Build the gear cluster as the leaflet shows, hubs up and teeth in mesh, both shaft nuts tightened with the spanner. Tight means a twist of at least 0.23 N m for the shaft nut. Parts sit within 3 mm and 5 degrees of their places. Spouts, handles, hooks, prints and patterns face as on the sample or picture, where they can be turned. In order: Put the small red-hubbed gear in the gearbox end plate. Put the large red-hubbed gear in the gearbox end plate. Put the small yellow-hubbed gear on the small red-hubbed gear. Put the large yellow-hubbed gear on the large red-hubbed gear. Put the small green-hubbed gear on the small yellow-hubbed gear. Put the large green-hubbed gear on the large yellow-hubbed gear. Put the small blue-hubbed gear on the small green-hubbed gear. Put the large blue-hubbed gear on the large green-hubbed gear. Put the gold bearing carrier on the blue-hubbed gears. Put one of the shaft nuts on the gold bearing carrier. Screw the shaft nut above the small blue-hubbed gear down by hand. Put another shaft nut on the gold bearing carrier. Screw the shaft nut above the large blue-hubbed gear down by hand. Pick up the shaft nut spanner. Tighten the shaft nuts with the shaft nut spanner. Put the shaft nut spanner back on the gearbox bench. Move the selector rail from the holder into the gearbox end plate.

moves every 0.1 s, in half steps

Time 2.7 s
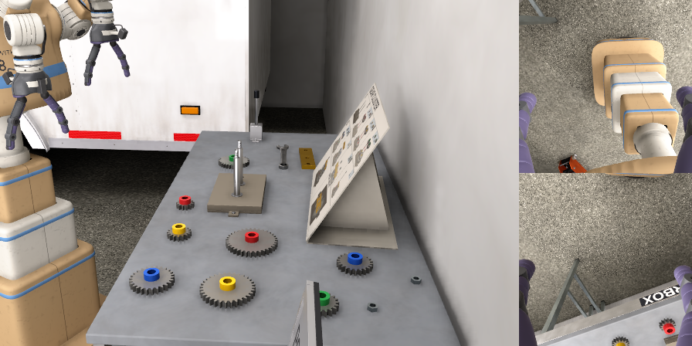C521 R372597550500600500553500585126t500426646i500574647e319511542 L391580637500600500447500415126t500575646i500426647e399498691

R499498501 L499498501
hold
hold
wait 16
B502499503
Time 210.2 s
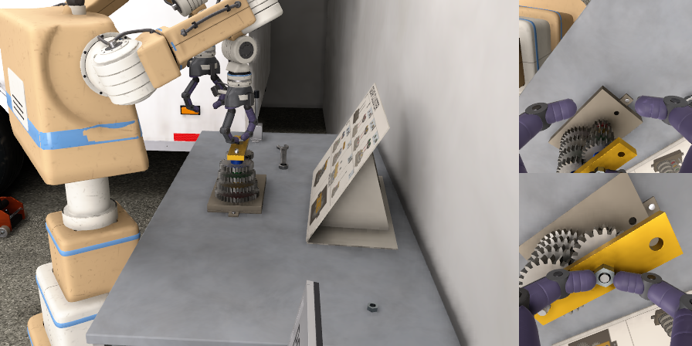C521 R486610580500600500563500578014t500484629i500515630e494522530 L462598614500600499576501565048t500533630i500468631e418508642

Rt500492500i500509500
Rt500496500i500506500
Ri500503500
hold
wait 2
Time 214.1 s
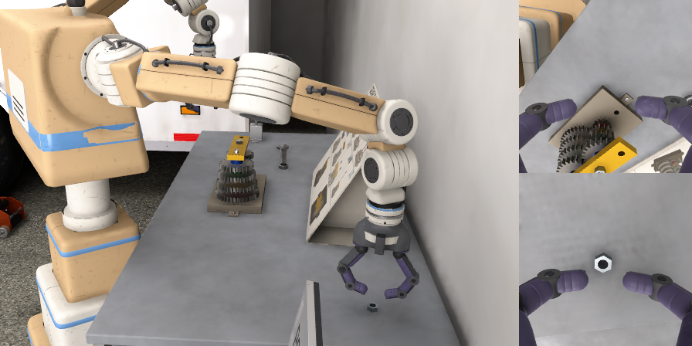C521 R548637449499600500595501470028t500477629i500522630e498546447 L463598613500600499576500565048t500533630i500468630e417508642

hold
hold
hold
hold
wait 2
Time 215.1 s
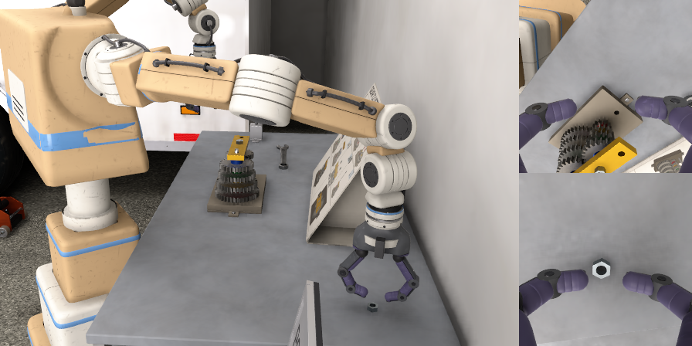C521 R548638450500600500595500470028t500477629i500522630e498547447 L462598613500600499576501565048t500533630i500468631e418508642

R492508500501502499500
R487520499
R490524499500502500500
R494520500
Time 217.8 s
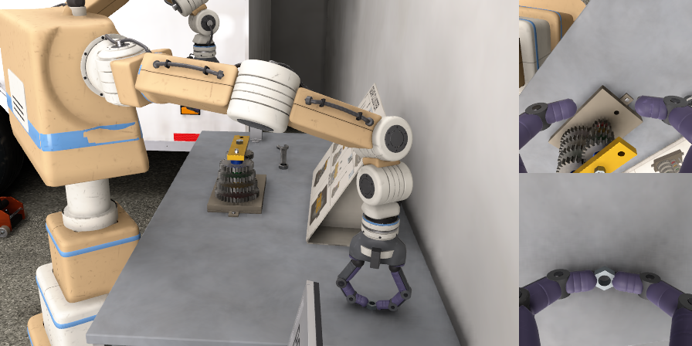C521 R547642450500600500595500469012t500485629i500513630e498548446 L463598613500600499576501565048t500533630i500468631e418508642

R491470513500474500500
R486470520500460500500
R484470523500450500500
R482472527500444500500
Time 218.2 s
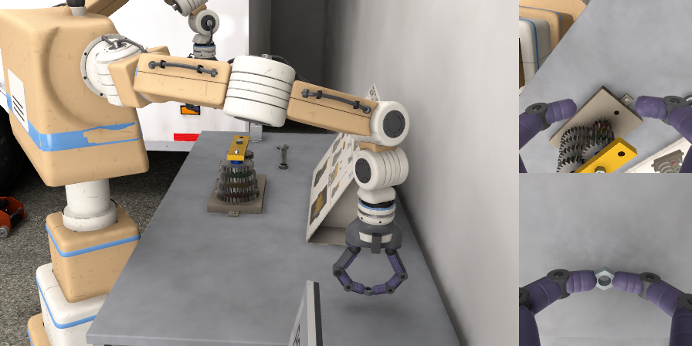C521 R545637453500600500600500495012t500485629i500513630e496546444 L462598613500600499576501565048t500533630i500468631e418508642

R480476530500444500500
R478478532500444500500
R478478532500442500500
R480480533500444500500
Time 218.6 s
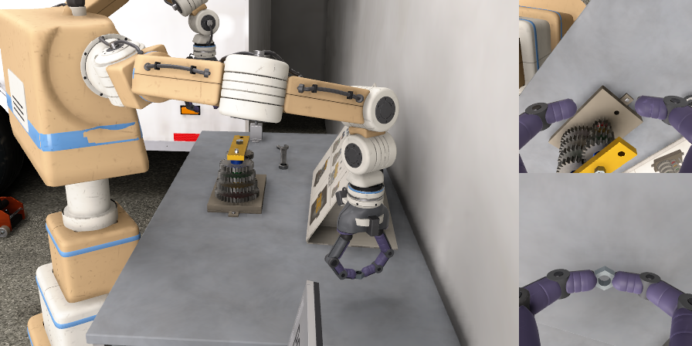C521 R542633460500600500593500536012t500485629i500513630e494545442 L462598613500600499576501565048t500533630i500468631e418508642

R480480533500444500500i500491495
R478482532500444500500
R480482533500444500500
R480482533500444500500
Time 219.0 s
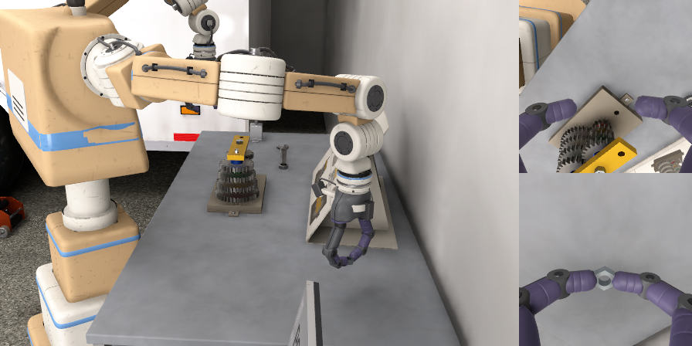C521 R538629466501600500571499570012t500485629i500513630e494544441 L462598613500600499576501565048t500533630i500468631e418508642

R480480533499442501500
R480482533501444501500
R480482533501446501500
R478482532500444500500
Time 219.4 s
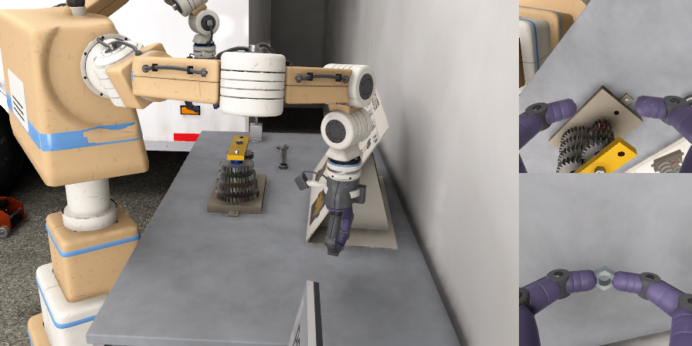C521 R534626473500600500537500593012t500485629i500513630e494543442 L462598613500600499576501565048t500533630i500468631e418508642

R478482535500442500500
R480484533500444500500e509484514
R480484533500444500500
R478482532500446500500
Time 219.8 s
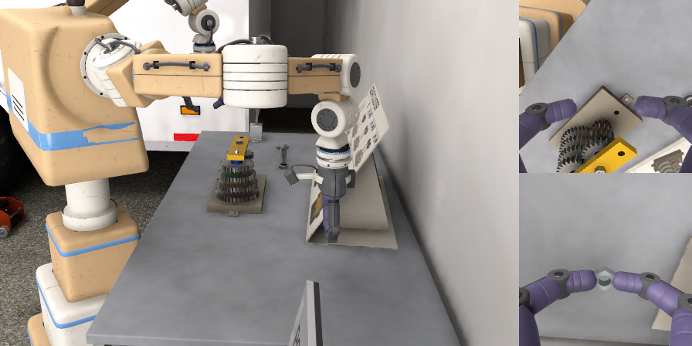C521 R531623480501600500495500600012t500485629i500513630e495540444 L462598613500600499576500565048t500533630i500468631e418508642

R477484533500446500500
R480484533500444500500
R480484533500444500500
R480484533501444501500
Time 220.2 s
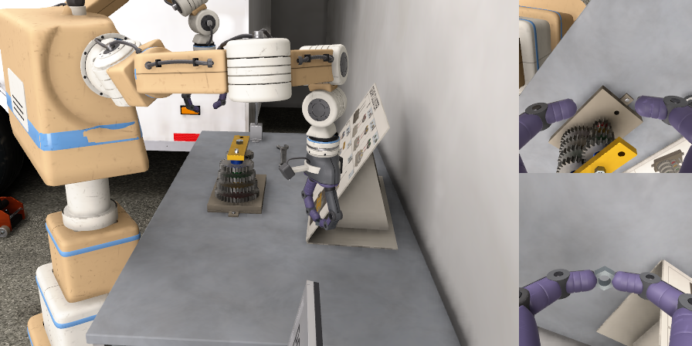C521 R527621487501600500456500590012t500485629i500513630e496538446 L462598613500600499576501565048t500533630i500468630e418508642

R480482533501444501500
R478482535500444500500e511480521
R480484533500446500500e509470522
R480484533500444500500e509470525
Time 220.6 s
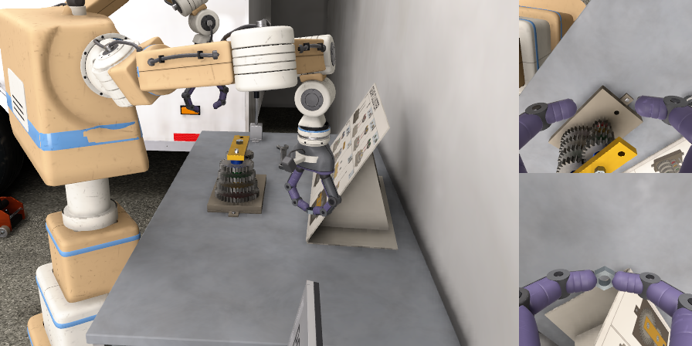C521 R523618494500600500424500565012t500485629i500513630e498534449 L462598613500600499576500565048t500533630i500468631e418508642

R477484533500444500500
R478484532500444500500
R480484533500444500500
R478486535500444500500
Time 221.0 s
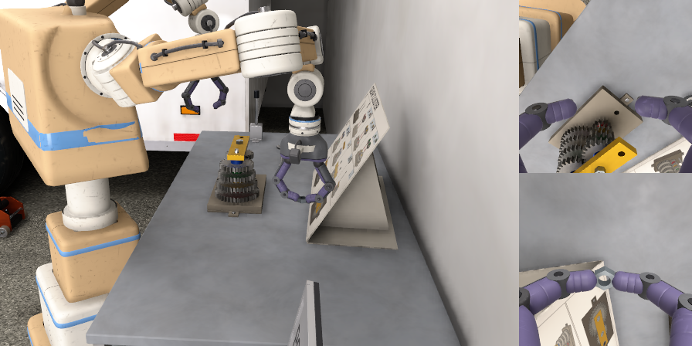C521 R519615501500600500404500528012t500485629i500513630e500530454 L462598613500600499576500565048t500533630i500468631e418508642

R478486535500444500500
R478484535500444500500
R480484533500444500500
R480484533500444500500
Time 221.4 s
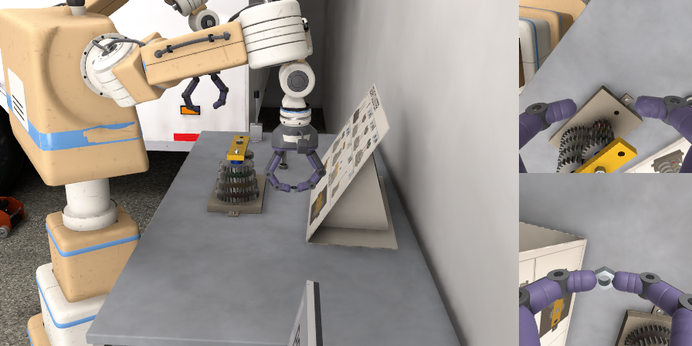C521 R515613508500600500401500487012t500485629i500513630e502528459 L462598613500600499576500565048t500533630i500468631e418508642

R478484532501444501500e505480530
R477484533501444501500
R478484535500444500500
R480486533500444500500
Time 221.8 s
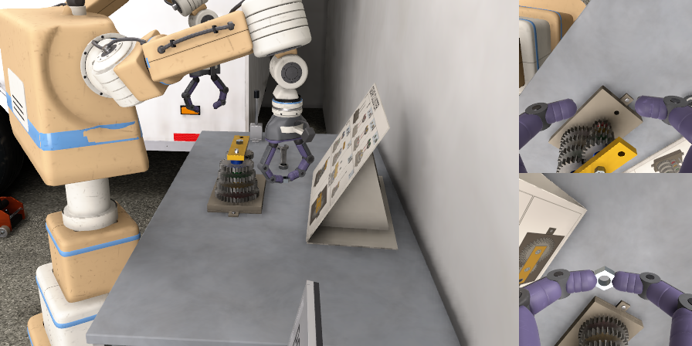C521 R511610515500600500414500448012t500485629i500513630e503524465 L462598613500600499576500565048t500533630i500468631e418508642

R480486533500444500500
R480486533501446499500
R477486533501444499500
R477486533500444500500e501480534
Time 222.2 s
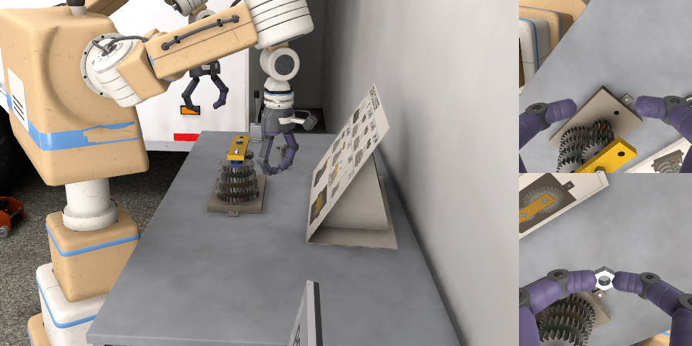C521 R507608522501600500442501418012t500485629i500513630e504521471 L462598613500600499576501565048t500533630i500468631e418508642

R480486533500444500500
R480484533500444500500
R478484535500444500500
R478486535500444500500
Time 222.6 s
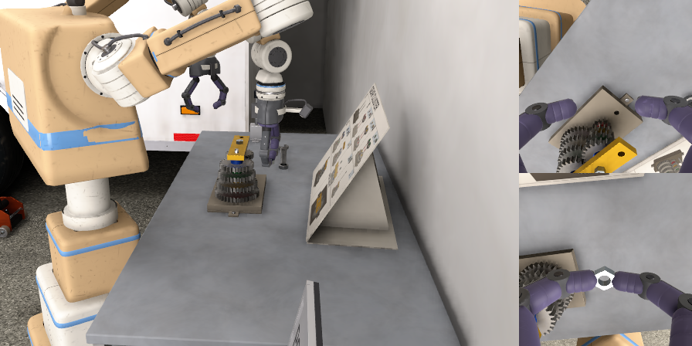C521 R504605529500600500480500402012t500485629i500513630e504517478 L462598613500600499576500565048t500533630i500468631e418508642

R478486535500444500500
R480486533501444501500
R480486533501446501500
R480486533500444500500e493482537
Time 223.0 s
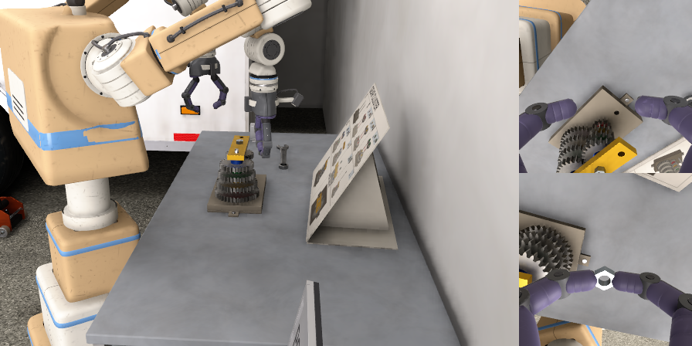C521 R500603536500600500521500402012t500485629i500513630e503515485 L462598613500600499576500565048t500533630i500468631e418508642

R477486533500444500500
R477486536501444499500
R478488535501444499500
R478488535500442500500
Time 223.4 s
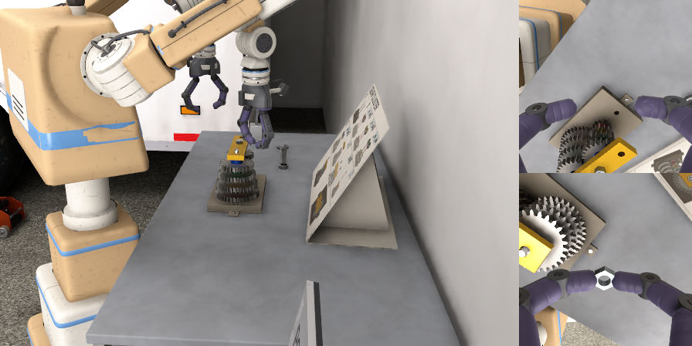C521 R496601543500600500559500419012t500485629i500513630e501511493 L462598613500600499576500565048t500533630i500468631e418508642

R478488532500444500500
R480490533500446500500t500505498i500490494
R480490533500444500500
R477490533500444500500
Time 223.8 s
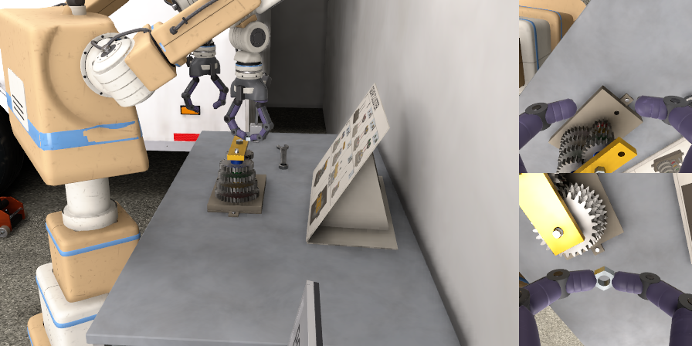C521 R492599550500600500586500449012t500484630i500513630e500509500 L462598613500600499576500565048t500533630i500468631e418508642

R478490535501442499500e483486536
R478492535501444499500
R480494533500444500500
R480500530500444500500
